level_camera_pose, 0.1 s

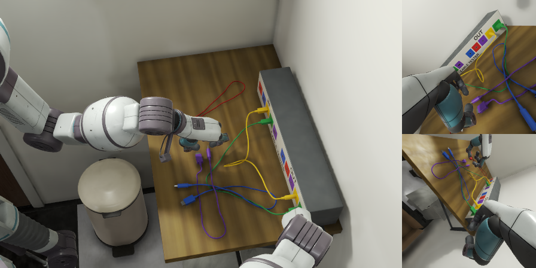R 254 1112 469, 46 88 -9, -17 19 97, 5, tips 24 40 133, 26 77 135, 9 54 93. L 0 1164 799, 0 97 24, -98 5 -21, 13, tips 24 -35 133, 26 -82 135, 9 -55 93. Base. Camera 1205, -1 81 59, 100 1 0
R563778367546588491483519597005t500500500i500500500m500500500 L500791450500597524402505479013t500500500i500500500m500500500 B500500500

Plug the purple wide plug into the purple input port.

L497795446497592538403506478013t500501500
